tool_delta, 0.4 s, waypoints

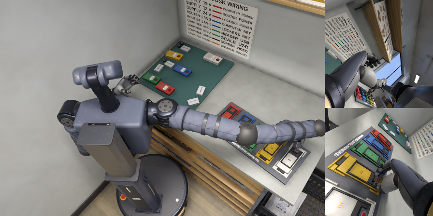R 421 1104 555, 0 100 0, -69 0 72, 17, tips 15 30 124, 24 62 126, 6 61 125, -10 43 56, -22 41 51. L -285 873 791, 72 -38 -59, -48 34 -81, 52, tips 15 -14 124, 21 -80 125, 4 -80 125, -12 -81 122, -27 -83 109. Base. Camera 1154, -12 80 58, 99 15 0

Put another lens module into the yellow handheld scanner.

R500500499500500500505t500497500i500503500m500503500r500500500l500500500 L500500500t500501500i500500500m500500500r500500500l499499501 B500500500
